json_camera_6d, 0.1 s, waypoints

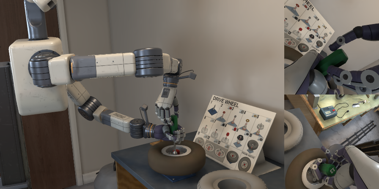R 131 104 1469, 27 84 47, -58 53 -62, 32, tips 15 23 124, 21 72 126, 4 68 125, -12 65 122, -28 68 110. L 165 167 1434, 47 21 -85, -88 10 -46, 10, tips 9 -8 123, 20 -32 83, 5 -33 82, -9 -30 79, -18 -32 71. Base. Camera 1562, -6 -97 -24
{"right": {"position": [0.131, 0.104, 1.469], "rotation": [0.772, 0.103, -0.627, -0.575, 0.533, -0.621], "gripper": 0.032, "thumb": [0.015, 0.023, 0.124], "index": [0.021, 0.072, 0.126], "middle": [0.004, 0.068, 0.125], "ring": [-0.012, 0.065, 0.122], "little": [-0.028, 0.068, 0.110]}, "left": {"position": [0.165, 0.167, 1.434], "rotation": [0.010, -0.972, -0.236, -0.881, 0.104, -0.462], "gripper": 0.010, "thumb": [0.009, -0.008, 0.123], "index": [0.020, -0.032, 0.083], "middle": [0.005, -0.033, 0.082], "ring": [-0.009, -0.030, 0.079], "little": [-0.018, -0.032, 0.071]}, "base": [0.000, 0.000, 0.000]}

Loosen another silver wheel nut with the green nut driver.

{"right": {"position": [0.131, 0.105, 1.469], "rotation": [0.000, 0.234, -0.972, -0.920, 0.381, 0.092], "gripper": 0.040, "thumb": [0.015, 0.019, 0.124], "index": [0.021, 0.074, 0.125], "middle": [0.004, 0.073, 0.126], "ring": [-0.012, 0.075, 0.122], "little": [-0.028, 0.076, 0.110]}, "left": {"position": [0.164, 0.167, 1.434], "rotation": [0.009, -0.972, -0.237, -0.879, 0.105, -0.465], "gripper": 0.011, "thumb": [0.010, -0.008, 0.123], "index": [0.020, -0.032, 0.083], "middle": [0.005, -0.033, 0.082], "ring": [-0.010, -0.030, 0.078], "little": [-0.017, -0.032, 0.071]}, "base": [0.000, 0.000, 0.000]}
